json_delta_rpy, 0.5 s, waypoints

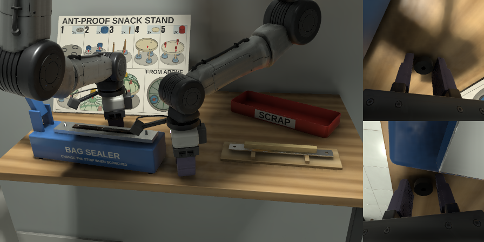R 11 55 20, 0 0 -100, 91 -43 0, 38. L 267 114 21, 0 0 -100, 94 -34 0, 32. Base. Camera -597 407 488, 77 -44 -45, -52 -85 -5

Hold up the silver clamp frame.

{"right": {"position": {"x": 0.0, "y": 0.1, "z": 14.5}, "rotation": {"roll": 0.0, "pitch": 0.0, "yaw": 0.1}}, "left": {"position": {"x": -0.7, "y": 0.4, "z": 18.6}, "grip": 0.41}}
